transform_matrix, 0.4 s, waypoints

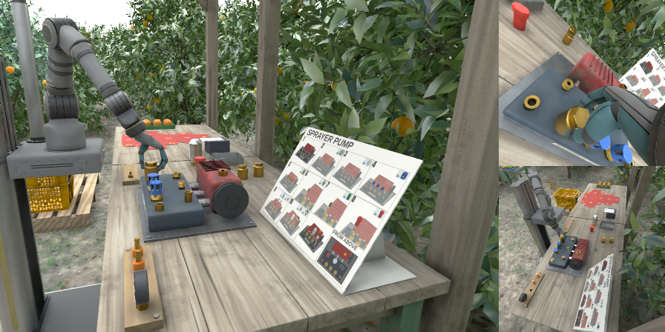R 338 -299 119, -11 3 -99, 98 -19 -11, 36, tips 12 13 104, 20 62 105, 5 62 105. Base. Camera 265 -1363 412, 35 90 -27, 94 -35 3
matrix: 0.191 0.975 -0.111 0.338 0.982 -0.189 0.029 -0.299 0.007 -0.114 -0.993 0.119; gripper: 0.036; thumb: 0.012 0.013 0.104; index: 0.020 0.062 0.105; middle: 0.005 0.062 0.105
base: 0.000 0.000 0.000

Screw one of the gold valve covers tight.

matrix: 0.796 0.601 -0.064 0.338 0.605 -0.792 0.089 -0.299 0.003 -0.109 -0.994 0.119; gripper: 0.022; thumb: 0.015 0.041 0.097; index: 0.019 0.049 0.102; middle: 0.005 0.049 0.101
